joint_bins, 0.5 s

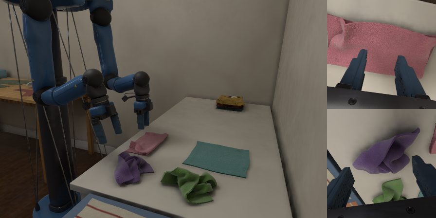R joints 10 -8 123 3 -98 -8, 434 -266 938, 30 -1 -95, 1 100 0, 94. L joints -32 11 95 -2 -104 31, 452 -7 896, 5 0 -100, 1 100 0, 46. Torso joints 748. Base. Camera 905 -972 1287, -33 90 -28, 94 35 2

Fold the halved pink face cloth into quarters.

128 128 128 128 128 128 255 111 166 50 133 160 147 124 128 128 128 128
